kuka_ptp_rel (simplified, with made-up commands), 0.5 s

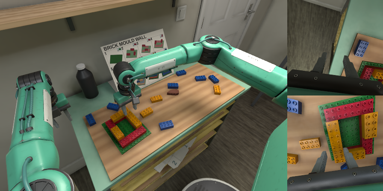R joints 98 8 -96 75 -81 87 -103, 641 45 83, 0 0 -100, 19 98 0, 44. L joints 99 25 -99 46 100 -91 11, 795 288 109, 0 0 -100, -17 -98 0, 44. Torso joints 552. Camera 287 315 600, 50 -52 -70, -74 -67 -4

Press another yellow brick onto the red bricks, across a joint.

R: PTP_REL {A1 1.20, A2 15.02, A3 -0.30, A4 18.32, A5 -0.12, A6 -0.43, A7 13.35}
L: PTP_REL {A1 -0.02, A2 0.02, A3 0.00, A4 -0.03, A5 0.01, A6 0.01, A7 -0.05}
